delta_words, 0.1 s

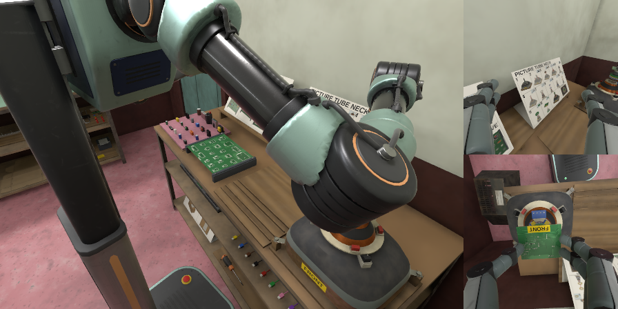R 297 415 493, 1 100 1, -52 0 86, 55, tips 0 -35 145, 12 37 148, -12 37 147. L 80 347 1074, 94 21 -27, -28 0 -96, 126, tips 0 75 145, 12 -74 147, -12 -74 147. Base. Camera 760, -2 56 83, 100 4 0

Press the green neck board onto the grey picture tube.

R left 11 up 30 away 8 tipaway 0 open 36t500481500i500517499m500517500 L left 2 up 1 near 1 tipaway 0t500499500 B500500500
